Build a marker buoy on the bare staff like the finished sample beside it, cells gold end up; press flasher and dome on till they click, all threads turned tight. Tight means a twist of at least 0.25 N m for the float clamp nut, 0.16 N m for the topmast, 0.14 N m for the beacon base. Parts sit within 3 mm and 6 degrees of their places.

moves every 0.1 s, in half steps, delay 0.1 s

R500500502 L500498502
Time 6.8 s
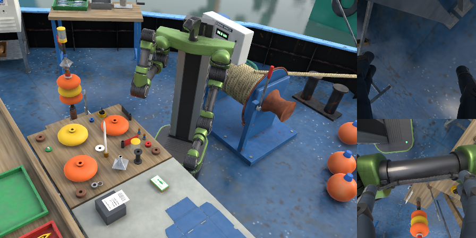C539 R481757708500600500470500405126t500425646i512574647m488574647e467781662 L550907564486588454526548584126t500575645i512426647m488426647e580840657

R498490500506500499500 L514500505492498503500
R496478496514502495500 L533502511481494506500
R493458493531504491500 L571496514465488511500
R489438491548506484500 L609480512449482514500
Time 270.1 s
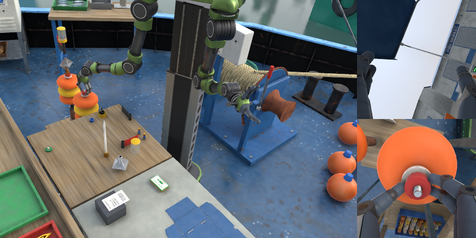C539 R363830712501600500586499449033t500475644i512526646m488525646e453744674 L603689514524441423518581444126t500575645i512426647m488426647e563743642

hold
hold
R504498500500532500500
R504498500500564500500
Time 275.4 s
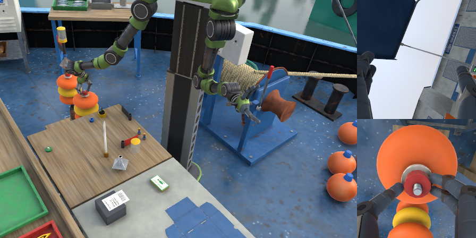C539 R363830712501600500434500425041t500471645i512529646m488529646e425733679 L603689514524441423518581444126t500575645i512426647m488426647e563743642

R502498500500434500500
R502500498500398500500
R504498498500378500500
R504498500500370500500
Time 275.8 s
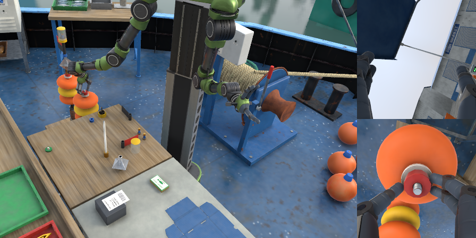C539 R363830712501600499463500407041t500471645i512529646m488529646e433738676 L603689514524441423518581444126t500575645i512426647m488426647e563743641

R504496502500368502500
R504498502500368502500
R502498502502368502500m500499500
R502498504504394502500t500504500i500496500m500495500
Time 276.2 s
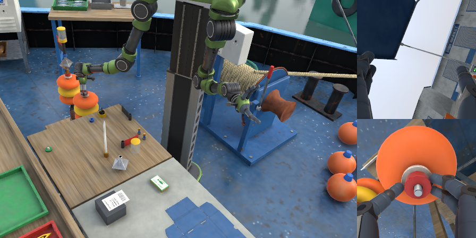C539 R363830712501600498522498403041t500471645i512529646m488529646e443741674 L603689514524442423518581444126t500575645i512426647m488426647e563743642

hold
Rt500504501i500496501m500500501
R502498502502488502500t500500501i500499500m500499500
Rt500506498i500494498m500494498
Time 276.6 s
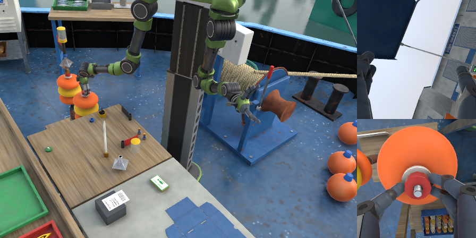C539 R363830712501600500562500422037t500473645i512527647m488527647e450743673 L603689514524441423518581444126t500575645i512426647m488426647e563743642

Rt500512496i500489497m500488497
Rt500515494i500487496m500487496
Rt500514495
Rt500515495i500486496m500486496
Rt500514496
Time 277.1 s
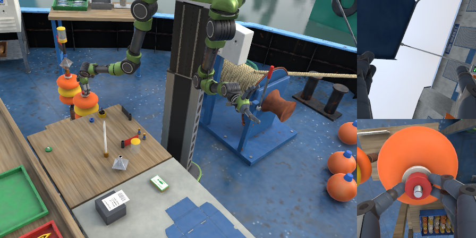C539 R363830712500600500564500423033t500475645i512526646m488526646e451743673 L603689514524441423518581444126t500575645i512426647m488426647e563743642

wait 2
R502496502500506500500t500518494i500484496m500484496
R502496502500512500500t500526489i500477493m500477493
R502496502500520500500t500527488i500477492m500476492
R502496500500528500500i500477492
R502496500500534500500
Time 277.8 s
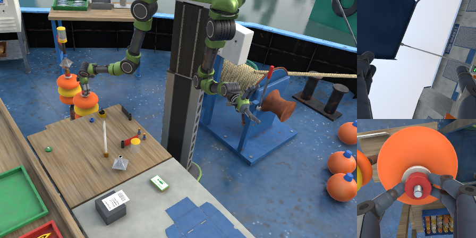C539 R363830712501600500559500419032t500476644i512526646m488525646e450743673 L603689514524441423518581444126t500575645i512426647m488426647e563743642

R502496502500538500500
R502496502500540500500
R502496502500538502500
R502496500500532502500
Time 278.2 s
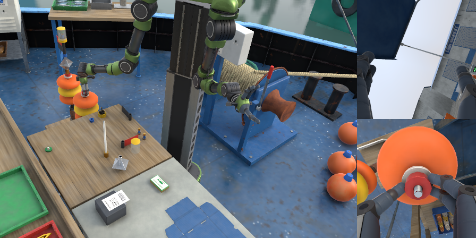C539 R363830712501600500541499409033t500476644i512526646m488525647e447743674 L603689514524441423518581444126t500575645i512426647m488426647e563743642

R502496502502526500500
R502496502502520500500
R502496502502516500500
R502496500500516500500
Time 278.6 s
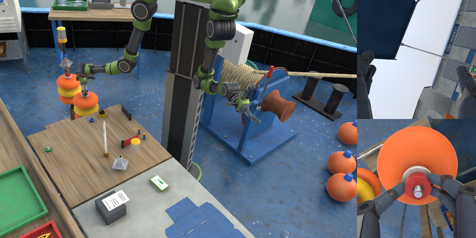C539 R363830712501600500531500405033t500476644i512526646m488526647e446742674 L603689514524441423518581444126t500575645i512426647m488426647e563743642

R502496500500516500500
R502496502500516500500
R502496502500516500500
R502496502500514500500
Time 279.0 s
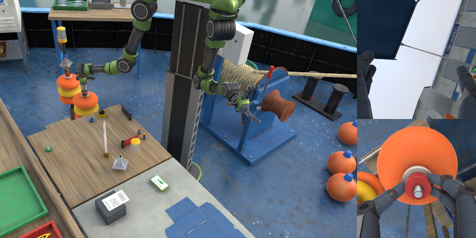C539 R363830712501600500524500403033t500476644i512526646m488526647e445742674 L603689514524441423518581444126t500575645i512426647m488426647e563743642

R502496500500514500500
R502496500502514500500
R502496500502516502500
R500496502502516502500
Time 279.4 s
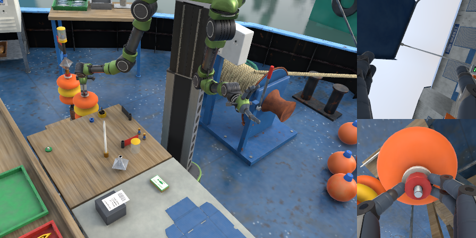C539 R364830712501600500517500402033t500476644i512525646m488526647e443741674 L603689514524441423518581444126t500575645i512426647m488426647e563743642

R500496502500516500500
R502498500500498500500
hold
hold
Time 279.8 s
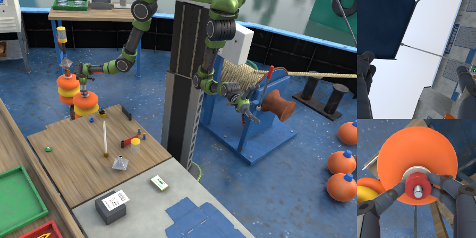C539 R363830712501600500516500401033t500476644i512526646m488526647e443741674 L603689514524441423518581444126t500575645i512426647m488426647e563743642

hold
hold
R502498500502512500500
R502498500502520502500
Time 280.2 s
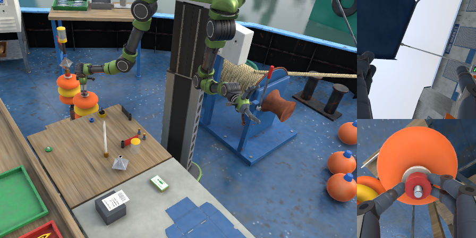C539 R364830712501600500517500401033t500476644i512526646m488526647e443741674 L603689514524441423518581444126t500575645i512426647m488426647e563743642

R502498500502528502500
R502498500500532502500
R502498500500534500500
R500498502500532500500
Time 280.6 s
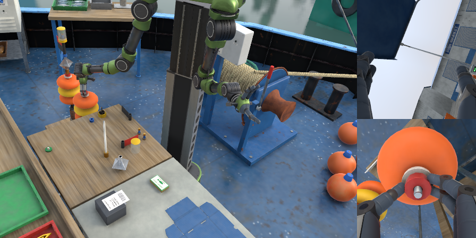C539 R364830712500600500504500400032t500476644i512524646m488526647e442741674 L603689514524441423518581444126t500575645i512426647m488426647e563743642

R500498502m500475491
hold
hold
hold
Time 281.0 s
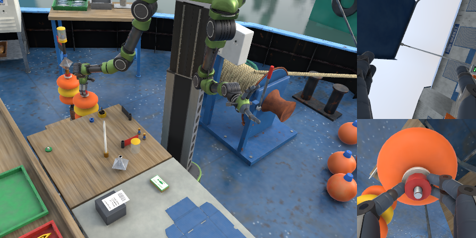C539 R364830712500600500494500400032t500476644i512524646m488526647e439740675 L603689514524441423518581444126t500575645i512426647m488426647e563743642

hold
Rt500514496i500489497m500486496
Rt500499500i500499500m500499500
Rt500498500i500501500m500501500
Rt500497500i500503500m500502500
Rt500497500i500503500m500503500
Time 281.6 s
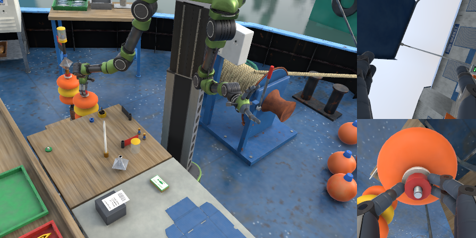C539 R364830712500600500493500400036t500474644i512526646m488528647e439740675 L603689514524441423518581444126t500575645i512426647m488426647e563743642

R502498500500502500500t500493500i500507500m500506500
Rt500494501i500507500
Rt500495501i500506500
Rt500497501i500503500
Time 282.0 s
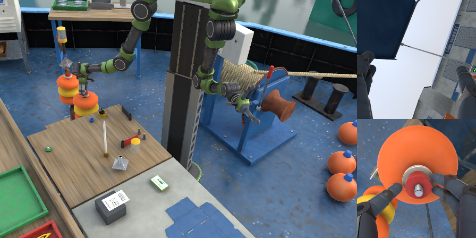C539 R364830712500600500492500400048t500467645i512533646m488533647e439740675 L603689514524441423518581444126t500575645i512426647m488426647e563743642

Ri500501500
R502500500
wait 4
R502484500
R502472500
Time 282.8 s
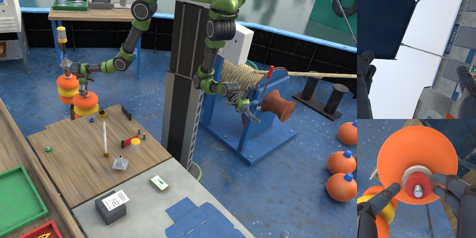C539 R364830712500600500492500400052t500465646i512534646m488534647e439740675 L603689514524441423518581444126t500575645i512426647m488426647e563743642

R502460500
R502456500
R502454500
R504454498t500504500i500496500m500495500
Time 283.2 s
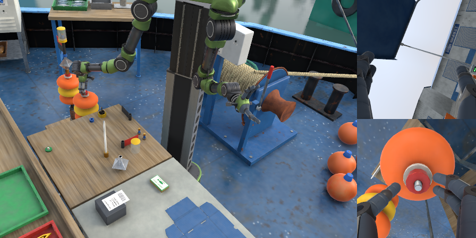C539 R364825712500600500492500400052t500465646i512534646m488534647e441741674 L603689514524441423518581444126t500575645i512426647m488426647e563743642

R509452493500494504500i500495500
R514448481499488508500t500504500
R528452458499484510500t500507498i500495499m500494498
R544458430497482512500t500501500i500498500m500499500
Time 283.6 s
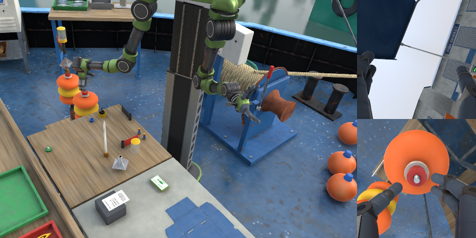C539 R364818711498600500494500400044t500469646i512531646m488530647e445742673 L603689514524441423518581444126t500575645i512426647m488426647e563743642

R561472399497484510500
R573484374497486510500
R581496359497490508500
R585504351495492508500
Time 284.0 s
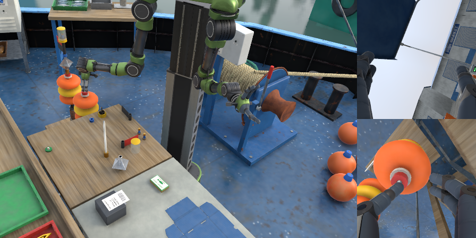C539 R372813698493600499503499400041t500470645i512529646m488529647e460745668 L603689514524441423518581444126t500575645i512426647m488426647e563743642

R586510347495494508500
R584514347495494512500
R582520345495496514500
R582524345494496518500
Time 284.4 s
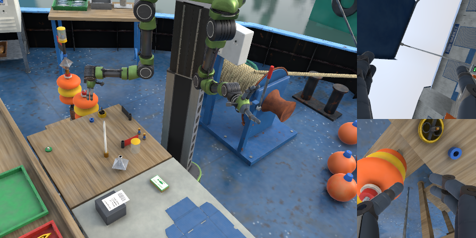C539 R384814675489599497507498400042t500470646i512529646m488529647e477745667 L603689514524442423518581444126t500575645i512426647m488426647e563743642

R584528345492496517500
R586528349492496519500
R591528351492496517500
R597528356492494517500
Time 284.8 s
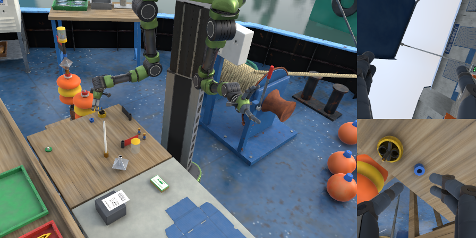C539 R398818649478597494510496401042t500470646i512529646m488529647e486744676 L604689514524442423518581444126t500575645i512426647m488426647e563743642

R605528359495494516500
R609526361495494516500
R611526361495494514500
R607526361493494513500
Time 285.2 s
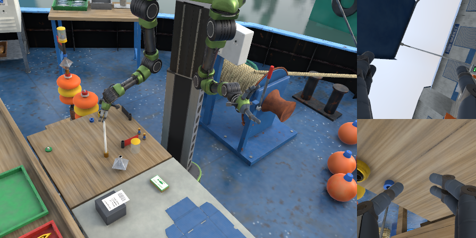C539 R412822630470595492512495401042t500470646i512529646m488529647e482744682 L604689514524442423518581444126t500575645i512426647m488426647e563743642

R601528356493494511500
R591530351493496509500
R578532348495498508500
R566532347495498506500
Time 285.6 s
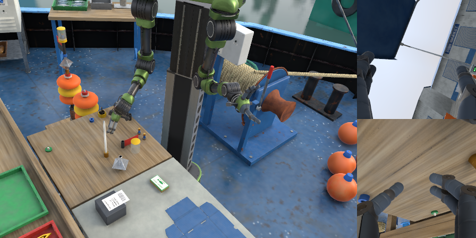C539 R427826608463592488516494401042t500470646i512529646m488529647e473745676 L603689514524442423518581444126t500575645i512426647m488426647e563743642

R549530356495500506500
R536526369
R524522392
R516516415
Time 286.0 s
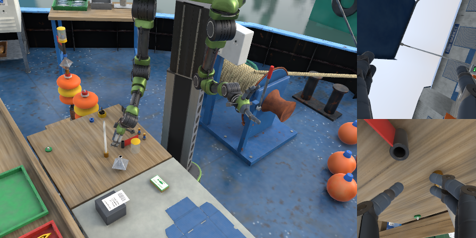C539 R436831586460591486516492402042t500470646i512529646m488529647e469745655 L603689513524442423518581444126t500575645i512426647m488426647e563743642

R509510447498500500500
hold
hold
hold
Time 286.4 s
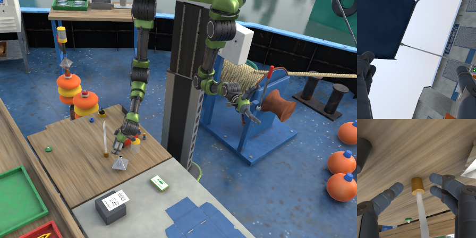C539 R438833575460590486516492402042t500470646i512529646m488529647e469743643 L604689513524442423518581444126t500575645i512426647m488426647e563743642

hold
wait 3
R500500502
R498502502
hold
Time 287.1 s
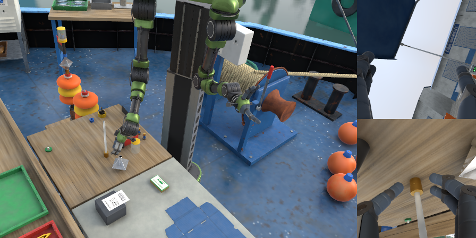C539 R438833575460590485516491402042t500470646i512529646m488529647e469742642 L604689513524442423518581444126t500575645i512426647m488426647e563743642

hold
hold
hold
R490504501
R478510500
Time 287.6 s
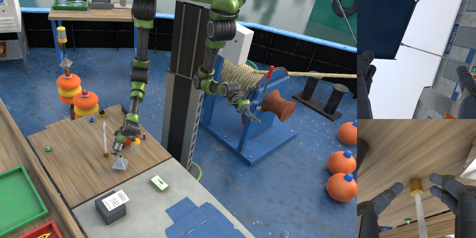C539 R438834575460590486516491402042t500470646i512529646m488529647e469742642 L604689514524442423518581444126t500575645i512426647m488426647e563743642

R466516499
R462518499
R462518499500500502500
R466518499
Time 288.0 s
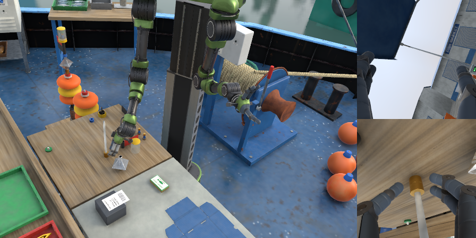C539 R433836574460590485516491402042t500470646i512529646m488529647e467742640 L604689514524442423518581444126t500575645i512426647m488426647e563743642

R470516499
R476512498
R480510500
R482508500
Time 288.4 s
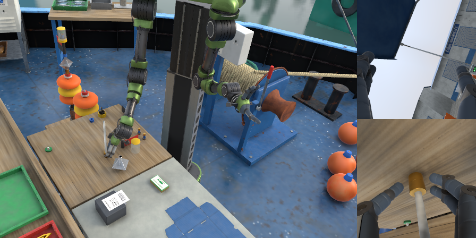C539 R428839574459590486516492402042t500470646i512529646m488529647e466741637 L603689514524442423518581444126t500575645i512426647m488426647e563743642

hold
hold
hold
Rt500504500i500496500m500495500
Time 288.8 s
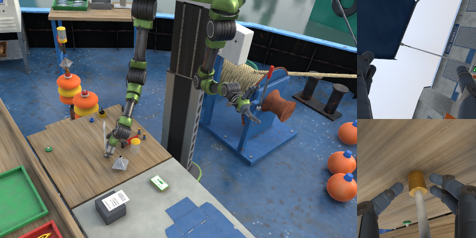C539 R426840573459590485516492402042t500470646i512529646m488529647e465740635 L603689514524442423518581444126t500575645i512426647m488426647e563743642

Rt500505500i500495500m500494500
Rt500505500m500494500
Rt500505500i500495500m500494500
Rt500505500i500496500m500494500
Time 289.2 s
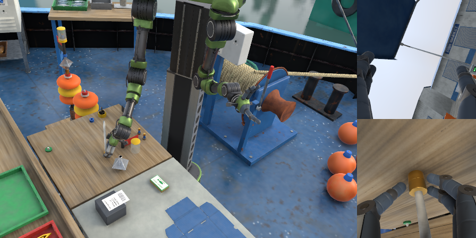C539 R426840573459590485516492402030t500476646i512524646m488523647e465740635 L604689514524442423518581444126t500575645i512426647m488426647e563743642

Rt500505500i500495500m500494500
Rt500505500i500496500m500494500
Rt500505500i500496500m500494499
Rt500500499i500495500m500499499
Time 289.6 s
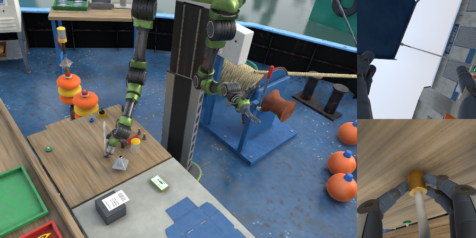C539 R426840573459590486516492402022t500480646i512519647m488518647e465740635 L604689514524442423518581444126t500575645i512426647m488426647e563743642

R500500502t500510496i500493498m500492497
Rt500520492i500487495m500484494
Rt500524489i500484493m500481492
Rt500518492i500487495m500485494
Rt500517493
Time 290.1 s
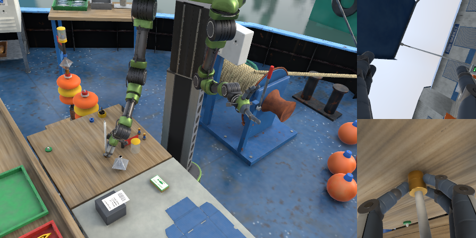C539 R426840573459590486516492402019t500482645i512518646m488517647e465740635 L603689514524442423518581444126t500575645i512426647m488426647e563743642

Ri500486495m500484494
hold
hold
R500488502
R500478502
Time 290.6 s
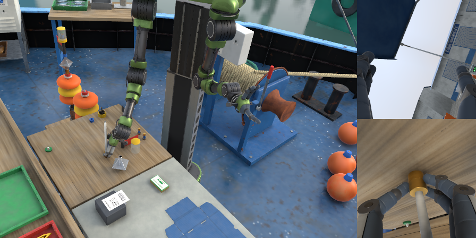C539 R426840573459590486516492402019t500482645i512518646m488517647e465740635 L603689514524442423518581444126t500575645i512426647m488426647e563743642

R500470502
R500466502
R499460506
R495456516t500519492i500484494m500483493
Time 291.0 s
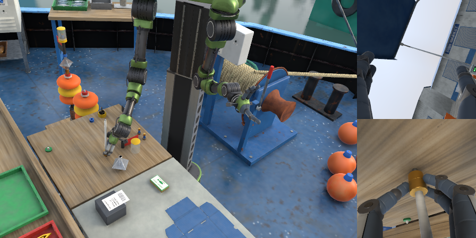C539 R426836573459590486516492402019t500482645i512518646m488517647e465741638 L603689514524442423518581444126t500575645i512426647m488426647e563743642

R485454539t500522490i500482492m500481492
R470454564500502500500t500524489i500480492m500479491
R453456596
R441456621i500480492
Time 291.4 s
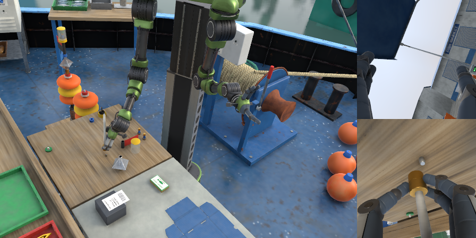C539 R423828581459590486516492402018t500482644i512518646m488517646e466744650 L604689513524442423518581444126t500575645i512426647m488426647e563743642

R433460641
R431464650
R428466654
R426466656500498502500
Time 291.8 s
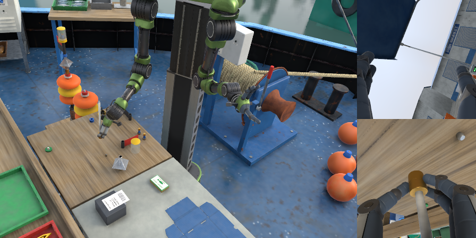C539 R413823600460590486516491402018t500482644i512518646m488517646e469746664 L603689514524441423518581444126t500575645i512426647m488426647e563743642

R426468656
R426468656
R426468656
R426468656
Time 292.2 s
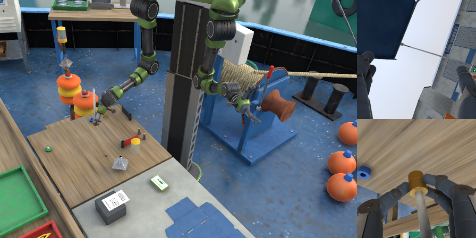C539 R400818626460590485517491402018t500482644i512518646m488517646e481744679 L603689514524441423518581444126t500575645i512426647m488426647e563743641

R426470656
R428470656
R430472658
R432474661
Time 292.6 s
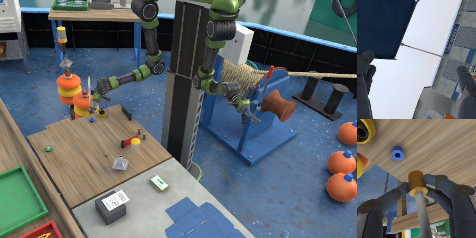C539 R388813649460590484517490402018t500482644i512518646m488517646e490743676 L603689514524441423518581444126t500575645i512426647m488426647e563743642

R433478663
R437480663
R439484665
R443490668
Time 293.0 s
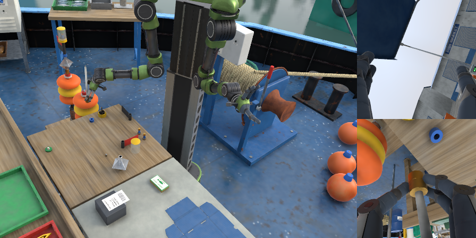C539 R379810673460590484517490402018t500482644i512518646m488517646e489744667 L603689514524442423518581444126t500575645i512426647m488426647e563743642

R443498666
R448506660
R451514646
R459518629
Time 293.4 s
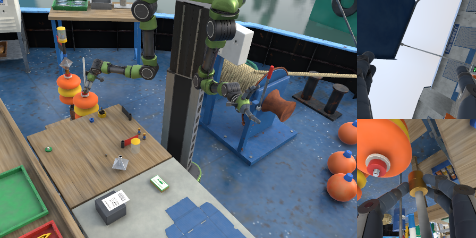C539 R370811697460590484517490402018t500482644i512518646m488517646e477745665 L603689514524441423518581444126t500575645i512426647m488426647e563743642

R466520607
R475518584
R485512555
hold
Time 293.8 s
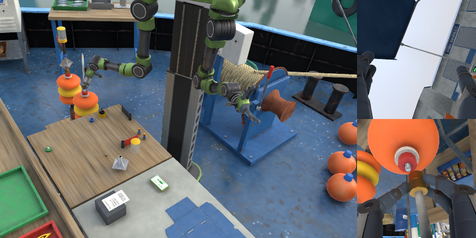C539 R365814710459590484517491402018t500482644i512518646m488517646e469746667 L603689514524441423518581444126t500575645i512426647m488426647e563743641

R497500512
hold
hold
Rt500523490i500479491
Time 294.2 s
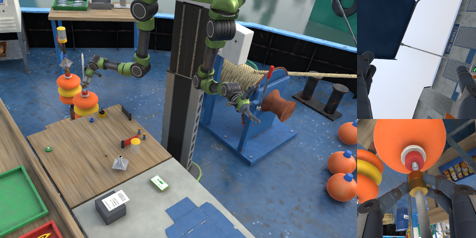C539 R365814713459590485516491402018t500482644i512518646m488517646e467746668 L603689514524441423518581444126t500575645i512426647m488426647e563743642

hold
hold
R502498500
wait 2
R502500498
R502504498500500498500
R500508496502500496500
R500510498503500494500
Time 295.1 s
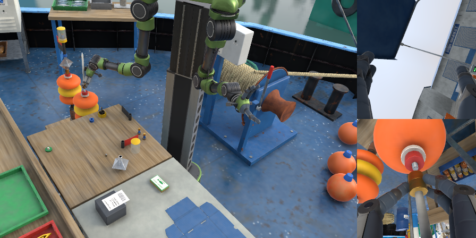C539 R365814713460590485516491402018t500482645i512518646m488517646e467746668 L603689514524441423518581444126t500575645i512426647m488426647e563743642

R500510498
R500512498500500496500
R500514498
R500514498
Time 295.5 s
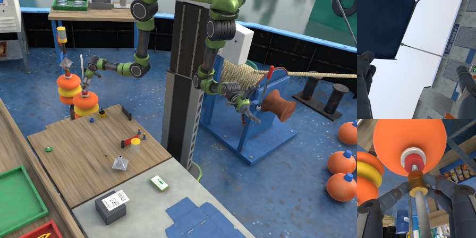C539 R365816712462591486516492402018t500482645i512518646m488517646e466746669 L603689514524441423518581444126t500575645i512426647m488426647e563743642

R500514500
R502514500
R502514500
R502512500
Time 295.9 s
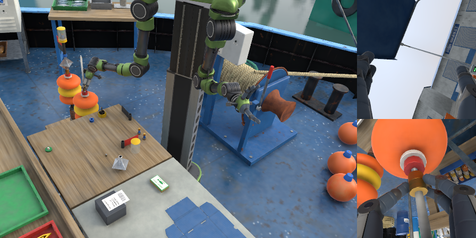C539 R364819712462592486516491402018t500482645i512518646m488517646e465745669 L603689514524441423518581444126t500575645i512426647m488426647e563743642

R502510500
hold
hold
hold
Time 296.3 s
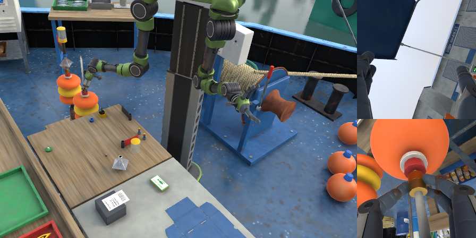C539 R364820712462592486516491402018t500482645i512518646m488517646e464745669 L603689514524441423518581444126t500575645i512426647m488426647e563743642

R504502496498538498500
R503502494498576498500t500522490i500481491m500480492
R503502492498616500500
R501502492500638500500t500521491i500482492m500481492
